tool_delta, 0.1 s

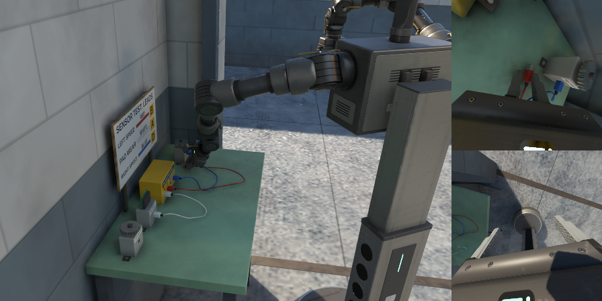R 483 433 1790, 0 100 0, 93 0 36, 110. L -142 843 1561, -48 78 40, -11 -50 86, 21. Camera 869, 1 44 90, 100 -3 0

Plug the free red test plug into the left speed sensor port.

R500500500 L499501505500500500499
